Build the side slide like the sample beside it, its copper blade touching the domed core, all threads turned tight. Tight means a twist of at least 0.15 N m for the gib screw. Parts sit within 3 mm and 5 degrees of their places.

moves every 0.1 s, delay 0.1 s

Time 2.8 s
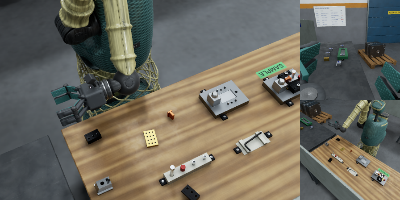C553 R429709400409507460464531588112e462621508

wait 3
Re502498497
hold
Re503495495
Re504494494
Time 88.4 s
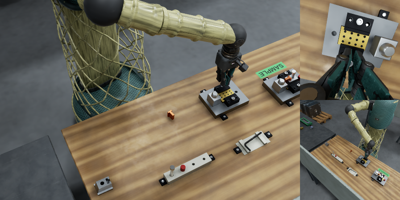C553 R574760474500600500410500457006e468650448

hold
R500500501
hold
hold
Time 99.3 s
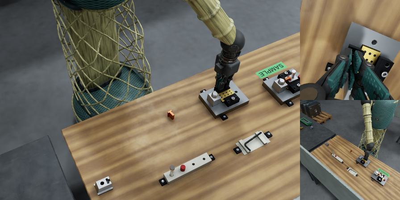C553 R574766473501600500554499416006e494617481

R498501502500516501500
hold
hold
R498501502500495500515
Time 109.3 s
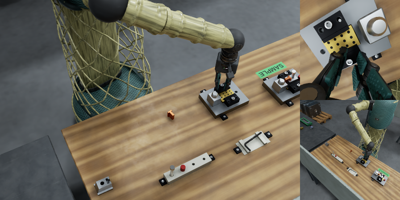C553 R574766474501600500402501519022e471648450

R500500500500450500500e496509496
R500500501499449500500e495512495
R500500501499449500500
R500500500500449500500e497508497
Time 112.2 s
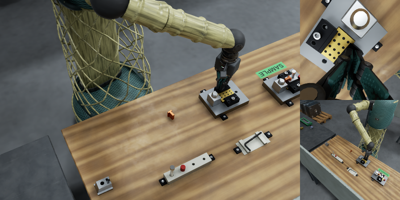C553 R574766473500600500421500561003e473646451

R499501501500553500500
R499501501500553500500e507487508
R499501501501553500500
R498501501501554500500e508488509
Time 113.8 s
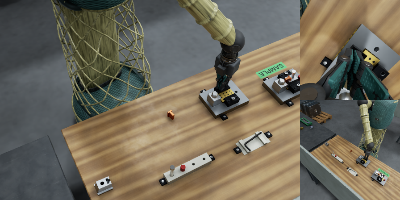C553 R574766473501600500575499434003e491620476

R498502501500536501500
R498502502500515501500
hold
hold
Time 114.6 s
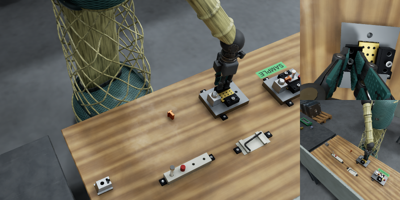C553 R573766474500600500530500405022e494617482

R501500500500448500500
R500500500500446500500e484517474
R500500500500446500500
R500499499500447500500e484517477
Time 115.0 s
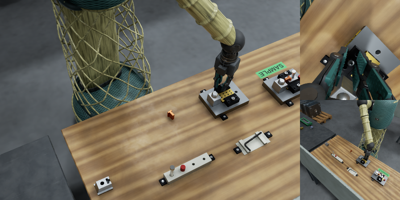C553 R573766474500600500586500450022e489623472

R500500500500447500500
R500500500499447500500e487518481
R500500501499447500500
R500500500500447500500e488517484
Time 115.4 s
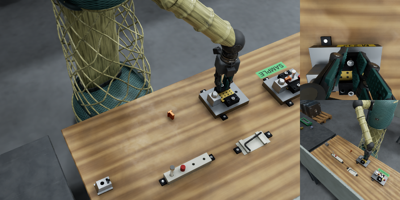C553 R573766474500600500596500527022e482630463

R500500500500447500500
R500500499499447500500e490516487
R500500501499447500500
R500500501500447500500e491516489
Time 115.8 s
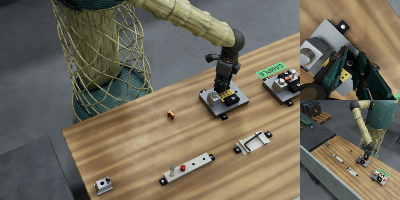C553 R574766474500600500547500588022e478637457

R500500500500447501500
R500500499499447500500e492514491
R500500501499446500500
R500500501500447500500e493512493
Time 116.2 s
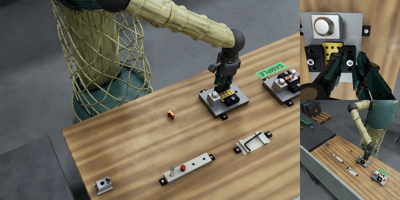C553 R574766473500600500479500598022e474643453

R500499500500448500500e493512493
R499500500499449500500e493513493
R500500500499449500500
R500500500500449501500e496510496
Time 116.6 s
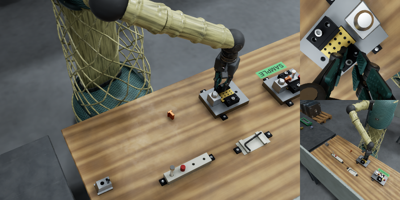C553 R573766474501600500411501545022e471648450

R501500500500449500500e497511496
R500500500499450500500e494510495
R500500500499465500500
R500500501500485500500
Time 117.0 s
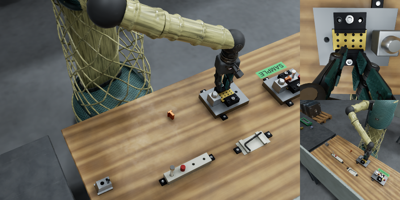C553 R574766473500600500402500480022e470653448

hold
hold
R500500500500505500478
R500500500500512500500
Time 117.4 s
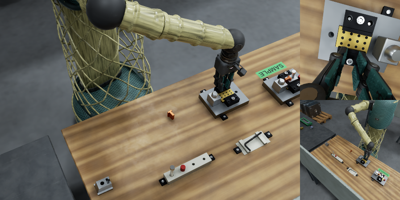C553 R574766474500600500409500458022e469653448

R500500501500527500500e503497502
R499501501500542500500
R499501501501550500500e504491504
R499501501501552500500e504492504
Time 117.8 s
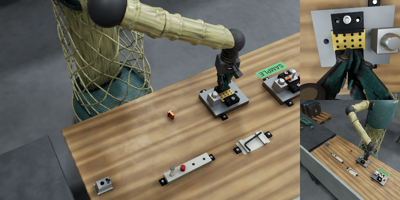C553 R574766474501600500400501496003e470651449

R499501501500551500500
R499501501500551500500e505490505
R499501501501551500500
R499501501501552500500e506490506
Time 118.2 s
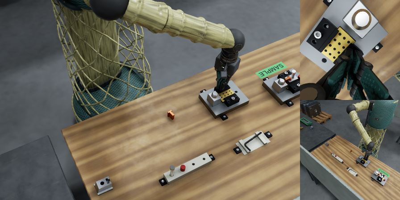C553 R574766474501600499425501567003e472647451

R499501501501552500500
R499501501501551500500e506488507
R499501501501551500500e507490507
R499501502501551500500
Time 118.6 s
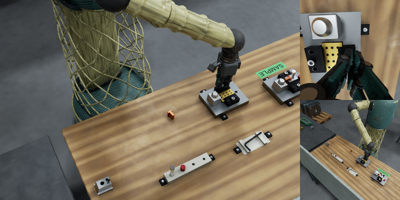C553 R574766473501600500493500600003e475641454

R499501502501551500500e509487510
R499501502500552501500e509487511
R499502502500552501500
R499502502501549500500e509486512
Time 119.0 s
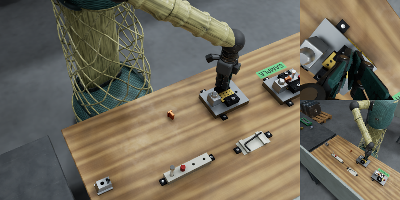C553 R574766473500600499564500577005e478636458

R499502502501532500500
hold
hold
R499501502500503500500
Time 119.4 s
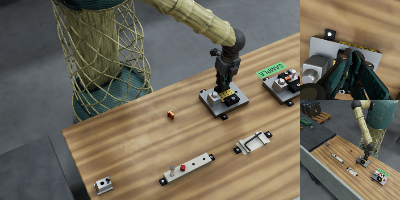C553 R574766473500600499590500543005e481632461

hold
hold
R499501502500502500530
hold
hold
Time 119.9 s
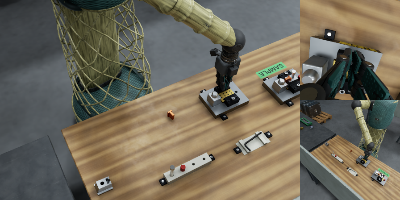C553 R574766473500600499591500542006e481632461

hold
R498499501
R499492500
R500483499
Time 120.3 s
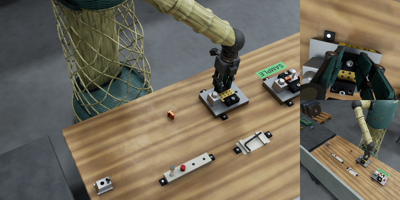C553 R573766474500600499591500541035e481631462

R499475499e490487497
R494472497500499500500
R479478487500497500500
R464488478501495500500e466486483
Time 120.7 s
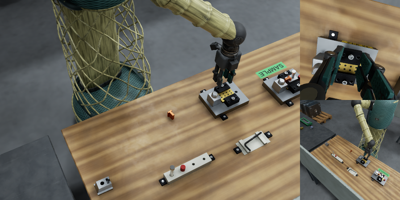C553 R572757473500600499591500541036e477625461

R457495473501494500500e460492478
R455500472500494500500e460495479
R456503473500494501500e462496481
R456506474500494501500e462498482
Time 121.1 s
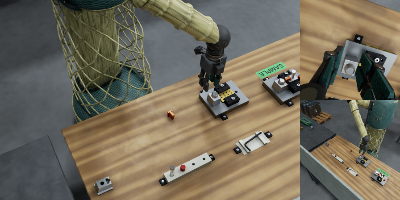C553 R558753464501600500588499547036e461620453

R457509473500494501500e463500483
R456512473500494501500e464503484
R457514474500494500500e465506485
R460516476500494500500e468507487
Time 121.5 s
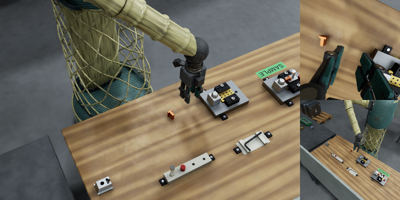C553 R536757451500600500583500556036e445620445

R470516482500495500500e478509490
R480515488500497501500e488508494
R491509495e496505497
Re499501499
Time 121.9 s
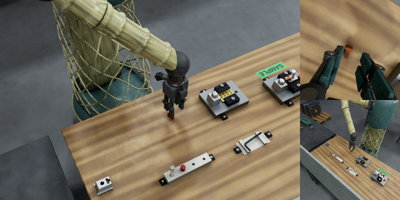C553 R522764443500600500579500562036e434624440

R501499500499500500500
hold
hold
R500510499500501500500
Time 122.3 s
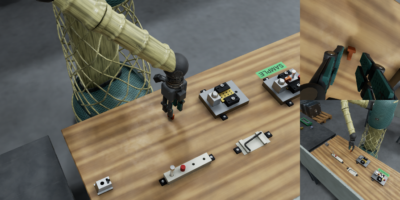C553 R521765442500600500578500562036e434624440

R501518498500502500500
R501520499
R501515499e503511497
R500509501e501508498
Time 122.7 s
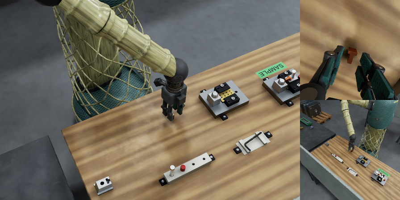C553 R522771441500600500580500561036e437627440

hold
hold
hold
R500500500500500500464
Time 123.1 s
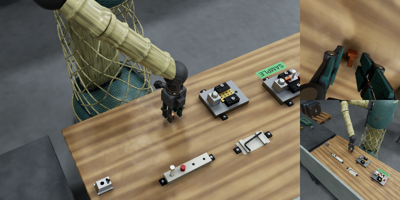C553 R522773441500600500580500561036e437629439

R500500500
hold
hold
R500498500
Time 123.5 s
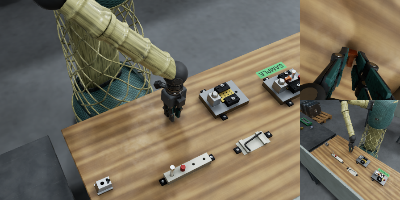C553 R522773441500600500580500561018e437629439

R499490499500498500500
R496481496500495500500
R489476487500490500500
R481476477500484500500e465496493
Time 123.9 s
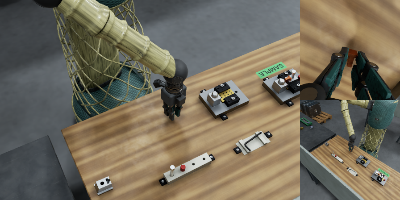C553 R521769440500600500577500563018e435627440

R477480470500482500500e461500492
R474486467500482500500e462503493
R474489467500482501500e464505494
R474490468499482501500e466506495
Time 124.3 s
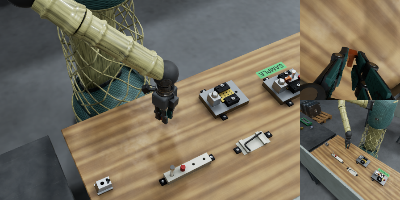C553 R511761429501600500559500581018e419626437

R474492467499481500500
R474494466500481500500
R473496466500482501500e472509497
R474497467499482501500e473510497
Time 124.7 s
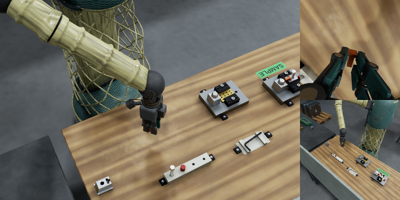C553 R500757414500600500534500594018e404629435

R474497467499482500500e474510498
R473498467500482500500e476509499
R473500467500482500500e477511499
R474501466499481500500e480511499
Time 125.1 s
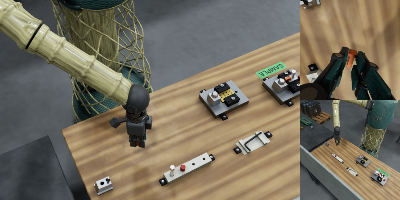C553 R488757399500600501507499600018e393634434

R474503466499481501500e482513499
R474503467499482501500e483514499
R474506468499482500500
R475508469499482500500
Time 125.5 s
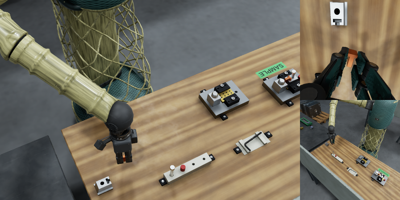C553 R478758386500600500482500598018e384640433

R480510474499485500500
R486511482499489500500
R493506491500494500500
hold
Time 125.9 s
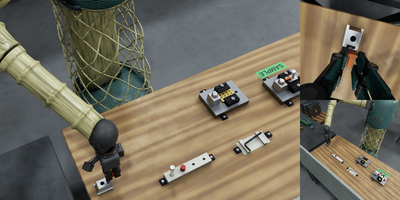C553 R467763373500600500458500591018e381645433

hold
hold
hold
hold
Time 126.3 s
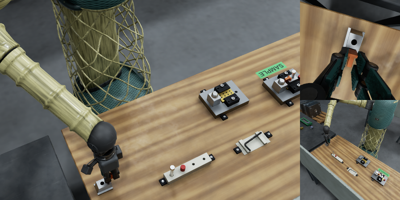C553 R467763372500600500456500590018e381645432

R501502501
R502504501499499500500
hold
R501500500
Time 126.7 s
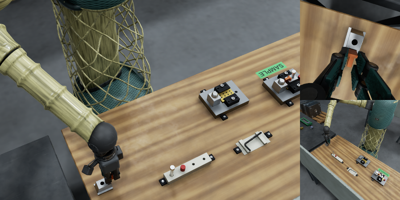C553 R467764372500600500456500590018e382646432

hold
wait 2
R500500501501500501500
R500503501
R501505501500500500500
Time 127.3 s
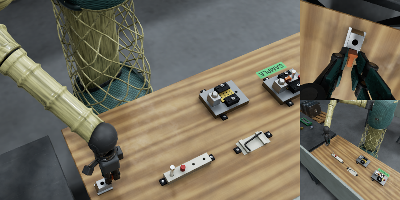C553 R467764372500600500456500590018e382646432

R501504501e497505500
R500503501
hold
hold
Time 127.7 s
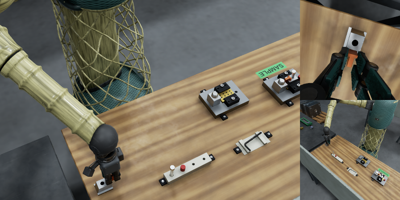C553 R467767372500600500456500590018e382648432

hold
R501502501
R501506501
R500508501
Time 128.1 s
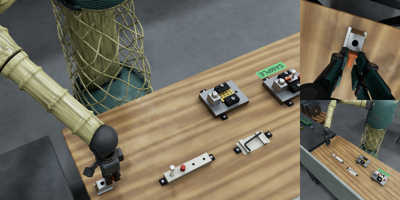C553 R467768372500600500456500590018e382648432

R500507501
hold
hold
R500502500500500500526
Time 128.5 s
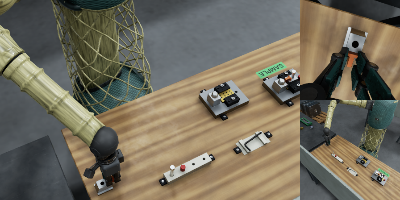C553 R467770372500600500456500590018e383649432

hold
hold
R500501501
hold
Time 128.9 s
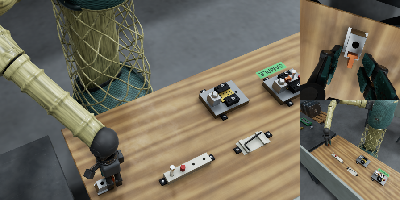C553 R467770372500600500455500590044e384649431

hold
R501495501
R500487501500500501500
R499483500498500505500
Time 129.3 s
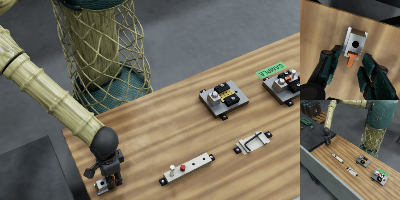C553 R467769372500600500455500590044e383649432

R497486499494500511500
R495490498492500515500e524483500
R494491497492500516500e526485500
R491493497492500516500e530486500
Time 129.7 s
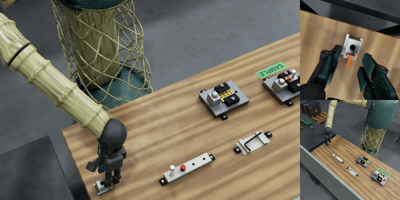C553 R465763371483598492455500590044e389642432

R490494496492501517500e531488501
R490496496492501517500
R491499496492500517500
R492502497492500516500
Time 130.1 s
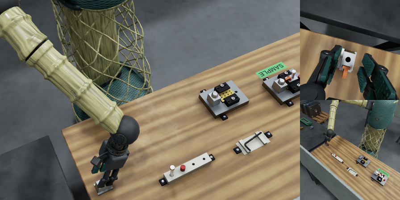C553 R461761369461590481456500590044e401637432

R494506498492501516500
R497510499493501514500
R499515500495500510500e526514499
R500517500
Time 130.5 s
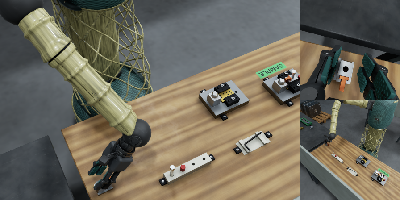C553 R458765368443577472457500590044e416637433

R499517501499500502500
R500511500
R501505501
R501500501
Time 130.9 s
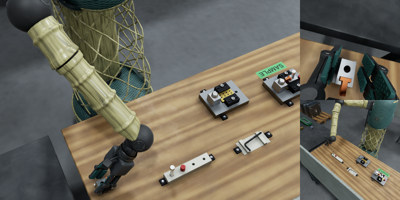C553 R458771368440575471456500590044e421642432

hold
hold
R500500500500500500460
R501500501500500500460
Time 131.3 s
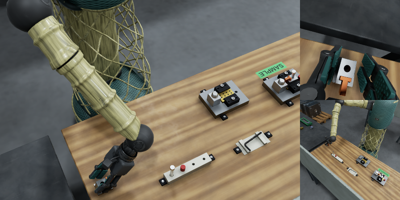C553 R458771368440575471456500590044e421642432

R501499501500500500462
R500499501
R501494501500501500500
R503485503500504500500
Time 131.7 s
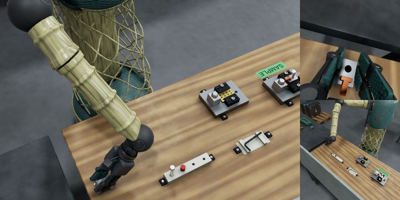C553 R458771368440575471456500590030e421643432

R510477508500509500500
R519474515500514500500e509496502
R525477519500518500500
R528482520500519500500
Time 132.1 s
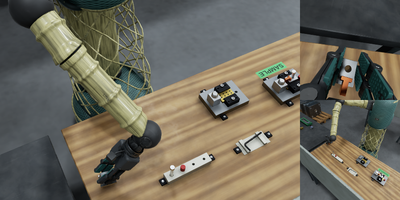C553 R462764371437575479468500595030e423640433

R529486521500519500500
R530487522500519500500e521506503
R530488523500520500500e519509502
R530489523500520500500
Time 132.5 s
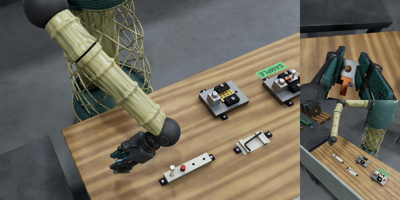C553 R474757380434575497496500600030e432641435

R530490522500519500500
R531491523500519500500
R531491523500520500500e516509503
R531492523500520500500e514509503
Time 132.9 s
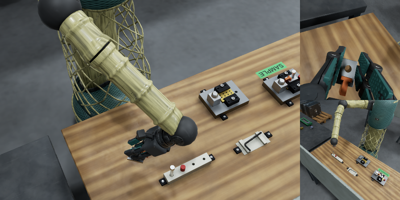C553 R489753391437575519528500596030e440644436

R531493522500519500500e513509503
R531493522500519500500
R531493523500520500500
R531493523500520500500
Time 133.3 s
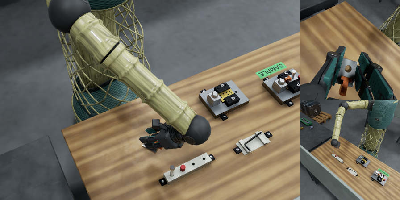C553 R502751400444575536554500584030e446648438

R531494523500519500500
R531495523500519500500e505506501
R531495522500520500500
R531495522500520499500
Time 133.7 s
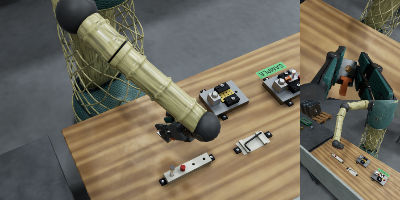C553 R516749410456575550576501565030e450650439

R532495522500519499500
R531495523500519500500
R532495523500520500500e500499500
R532495522500520499500e498500498
